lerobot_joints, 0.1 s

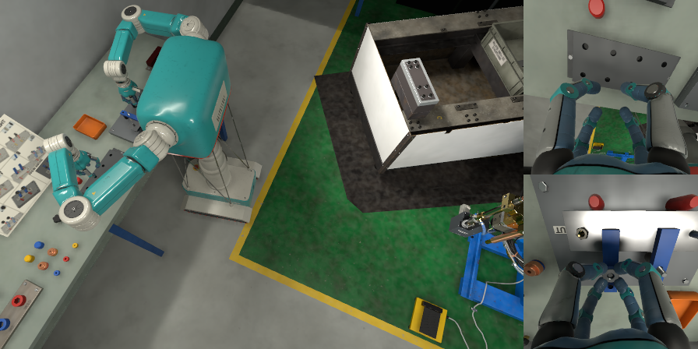R joints 79 32 -72 117 83 -91 67, 327 -52 89, -1 0 -100, 84 54 -1, 17, tips 0 -15 122, 15 0 122, 0 15 122, -15 0 122. L joints 58 86 -52 127 -85 87 10, 358 344 138, 1 -1 -100, 71 -71 1, 40, tips 0 26 123, 27 0 123, 0 -27 123, -27 0 123. Torso joints 456. Base. Camera -459 717 1298, 9 -39 -92, -98 -20 -1
{"right_j1.pos": 79.0, "right_j2.pos": 31.6, "right_j3.pos": -72.2, "right_j4.pos": 116.9, "right_j5.pos": 83.3, "right_j6.pos": -91.1, "right_j7.pos": 67.2, "right_grip.pos": 13, "right_thumb_x.pos": 0.0, "right_thumb_y.pos": -15.2, "right_thumb_z.pos": 122.2, "right_index_x.pos": 15.0, "right_index_y.pos": 0.0, "right_index_z.pos": 122.1, "right_middle_x.pos": 0.0, "right_middle_y.pos": 15.1, "right_middle_z.pos": 121.9, "right_ring_x.pos": -15.1, "right_ring_y.pos": 0.0, "right_ring_z.pos": 122.1, "left_j1.pos": 57.7, "left_j2.pos": 85.6, "left_j3.pos": -51.7, "left_j4.pos": 126.7, "left_j5.pos": -85.4, "left_j6.pos": 87.5, "left_j7.pos": 10.0, "left_grip.pos": 31, "left_thumb_x.pos": 0.0, "left_thumb_y.pos": 26.4, "left_thumb_z.pos": 122.9, "left_index_x.pos": 26.7, "left_index_y.pos": 0.0, "left_index_z.pos": 122.9, "left_middle_x.pos": 0.0, "left_middle_y.pos": -26.6, "left_middle_z.pos": 123.3, "left_ring_x.pos": -26.8, "left_ring_y.pos": 0.0, "left_ring_z.pos": 123.4, "t1.pos": 456.1, "forward.pos": 0.0, "left.pos": 0.0, "turn_left.pos": 0.0}

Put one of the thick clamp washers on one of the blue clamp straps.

{"right_j1.pos": 78.5, "right_j2.pos": 31.5, "right_j3.pos": -72.7, "right_j4.pos": 116.8, "right_j5.pos": 82.7, "right_j6.pos": -90.8, "right_j7.pos": 67.1, "right_grip.pos": 2, "right_thumb_x.pos": 0.0, "right_thumb_y.pos": -9.0, "right_thumb_z.pos": 120.0, "right_index_x.pos": 5.0, "right_index_y.pos": 1.0, "right_index_z.pos": 118.1, "right_middle_x.pos": 0.0, "right_middle_y.pos": 5.5, "right_middle_z.pos": 117.7, "right_ring_x.pos": -5.1, "right_ring_y.pos": 1.0, "right_ring_z.pos": 117.1, "left_j1.pos": 57.7, "left_j2.pos": 85.5, "left_j3.pos": -51.7, "left_j4.pos": 126.7, "left_j5.pos": -85.4, "left_j6.pos": 87.5, "left_j7.pos": 10.0, "left_grip.pos": 32, "left_thumb_x.pos": 0.0, "left_thumb_y.pos": 26.3, "left_thumb_z.pos": 122.8, "left_index_x.pos": 26.1, "left_index_y.pos": 0.0, "left_index_z.pos": 123.3, "left_middle_x.pos": 0.0, "left_middle_y.pos": -26.8, "left_middle_z.pos": 123.4, "left_ring_x.pos": -26.9, "left_ring_y.pos": 0.0, "left_ring_z.pos": 123.3, "t1.pos": 456.1, "forward.pos": 0.0, "left.pos": 0.0, "turn_left.pos": 0.0}
